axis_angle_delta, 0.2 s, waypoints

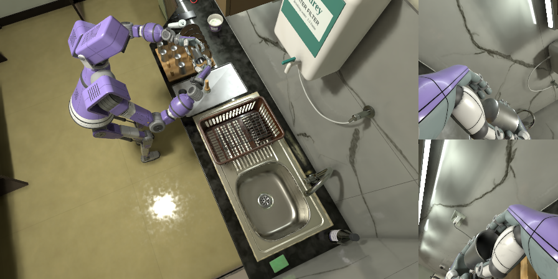R 586 -61 1090, 1 100 0, 100 -1 0, 47, tips 14 14 124, 24 76 125, 6 76 125, -10 43 56. L 587 -3 1091, -1 -100 0, -100 1 0, 65, tips 15 -7 125, 24 -87 126, 6 -86 125, -10 -40 66. Base. Camera 288 -969 2293, 12 33 -94, 92 -39 -2

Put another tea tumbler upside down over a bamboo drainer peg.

right position: 0.0 0.0 0.0; rotation: -0.90 -0.30 -0.33 0.2; gripper: 3.2; thumb: 0.1 1.5 -0.2; index: -0.1 -0.8 -0.1; middle: 0.0 -0.8 -0.2; ring: 0.0 0.0 0.0
left position: 0.0 -1.0 0.0; rotation: 0.95 0.01 0.32 0.2; gripper: 6.5; thumb: 0.0 0.0 0.0; index: 0.0 0.1 0.0; ring: 0.0 0.1 -0.1
base: 0.0 0.0 0.0
